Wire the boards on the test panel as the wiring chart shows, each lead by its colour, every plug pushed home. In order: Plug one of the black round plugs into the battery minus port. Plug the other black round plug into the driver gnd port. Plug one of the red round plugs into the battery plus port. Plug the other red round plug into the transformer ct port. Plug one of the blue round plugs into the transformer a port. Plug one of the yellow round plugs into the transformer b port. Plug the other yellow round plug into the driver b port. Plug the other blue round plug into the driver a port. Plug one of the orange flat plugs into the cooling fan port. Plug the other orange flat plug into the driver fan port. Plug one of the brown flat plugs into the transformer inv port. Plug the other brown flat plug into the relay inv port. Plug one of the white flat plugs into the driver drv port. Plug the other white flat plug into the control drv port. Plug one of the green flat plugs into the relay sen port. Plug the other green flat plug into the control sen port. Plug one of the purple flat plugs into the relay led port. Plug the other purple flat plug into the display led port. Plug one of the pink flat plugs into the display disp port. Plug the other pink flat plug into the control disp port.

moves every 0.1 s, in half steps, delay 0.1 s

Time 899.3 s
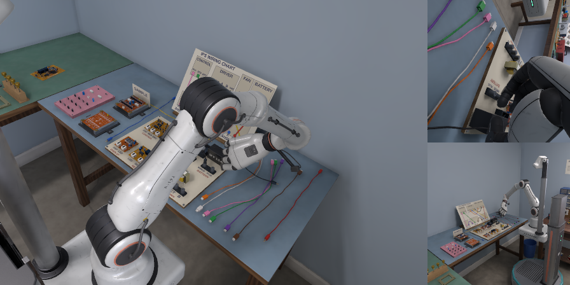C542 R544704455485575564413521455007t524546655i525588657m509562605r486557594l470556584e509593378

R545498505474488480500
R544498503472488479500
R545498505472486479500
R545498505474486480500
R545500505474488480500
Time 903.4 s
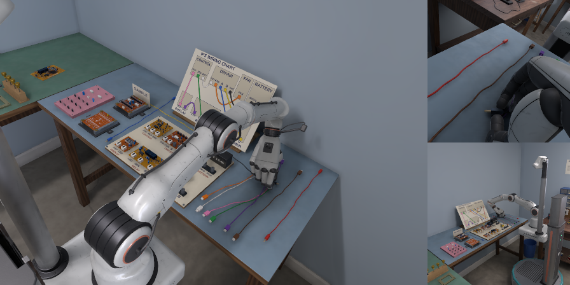C542 R584727449523597490459501409002t525549655i525583657m509562605r486557594l470556584e517635410

Rt500498500i501494500
Ri501494500
R499504496i501494499
Ri501494499
hold
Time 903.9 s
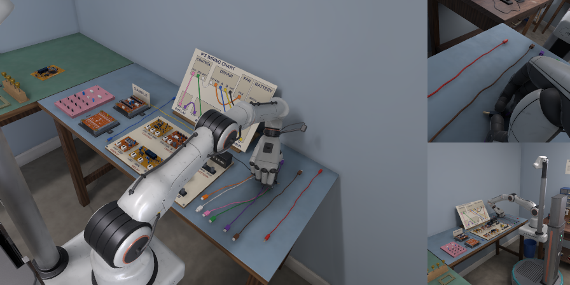C542 R584727448523597490459501409000t525548654i527576657m509562605r486557594l470556584e517635410

Rt501507498i501494496m500500499r500500499
Rt502518493i503485490m500500496r500500496l500500497
Rt503527487i504477483m500499495l501500496
Rt503527486i505477484m500500495r500500496l501501496
Rm500500495r500500496l501501496
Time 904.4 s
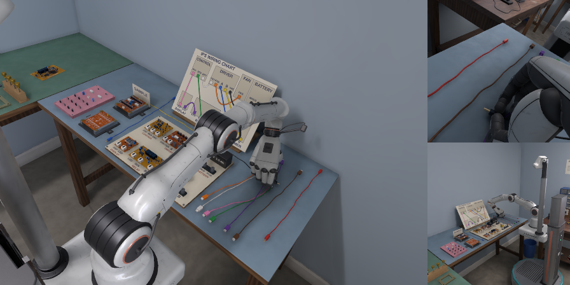C542 R584727449523597490459501409000t525550654i527574656m509561601r486557590l470556581e517635410

Rt503527486i505476483m500500496r500500496
Rm500500496r500501496l500501497
Rm500500496r500501496l500501497
Ri505475483m500500496r500501496l500501497
Rm500500496r499501496l500501497
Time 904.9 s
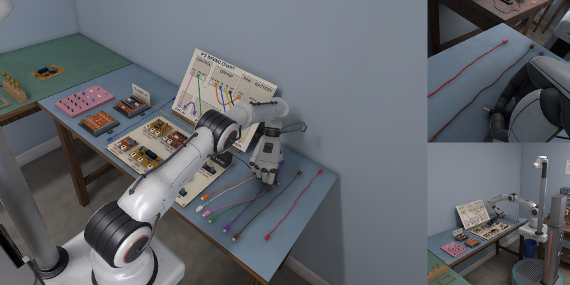C542 R584727449523597490459501409000t525551654i527574657m509562594r486557584l470558576e517635410

hold
Rt504528485i506475482m500501497r499502498l500501498
hold
Rm500502498r500502499
hold
